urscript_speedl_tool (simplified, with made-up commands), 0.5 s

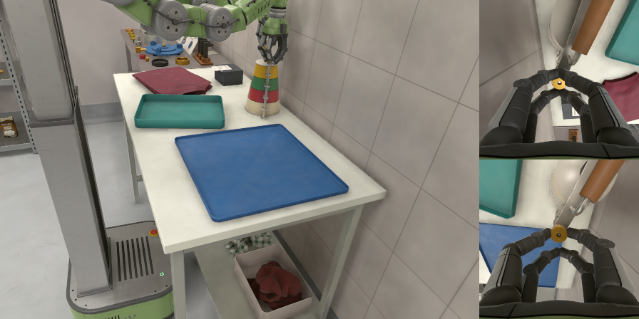R 145 353 1270, 0 100 0, 87 0 49, 19, tips 19 -17 145, 18 18 146, -18 5 145, -18 -4 146. L 137 347 1469, 0 100 0, -95 0 -31, 0, tips 19 3 145, 18 -4 144, -18 -5 147, -18 5 147. Base. Camera 602, 3 53 84, 100 -6 0

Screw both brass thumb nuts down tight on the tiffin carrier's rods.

right: speedl(in_tool([-0.003, -0.002, -0.001, 0.00, 0.00, 0.09]), a=5)
right: rq_move(248)
right: set_thumb([0.000, 0.000, 0.000])
right: set_index([0.000, 0.000, 0.000])
right: set_middle([0.000, 0.000, 0.000])
right: set_ring([0.000, 0.000, 0.000])
left: speedl(in_tool([0.000, 0.000, 0.000, 0.00, 0.00, 0.00]), a=5)
left: rq_move(255)
left: set_thumb([0.000, 0.000, 0.000])
left: set_index([0.000, 0.000, 0.000])
left: set_middle([0.000, 0.000, 0.000])
left: set_ring([0.000, 0.000, 0.000])
set_base([0.000, 0.000, 0.000])
